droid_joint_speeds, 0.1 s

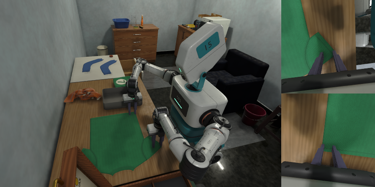R joints 100 52 -95 120 96 -90 -22, 388 -205 795, 0 0 -100, 100 -1 0, 30. L joints 105 37 -96 131 101 -84 3, 305 112 800, 0 0 -100, -100 1 0, 36. Torso joints 196. Base. Camera 567 648 1592, -22 -78 -58, -97 25 2

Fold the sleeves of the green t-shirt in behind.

[-0.01, 0.00, -0.01, 0.00, -0.01, 0.01, 0.00, 0.76, -0.03, 0.00, -0.03, 0.01, -0.05, 0.02, 0.01, 0.72, 0.000, 0.000, 0.000, 0.00]
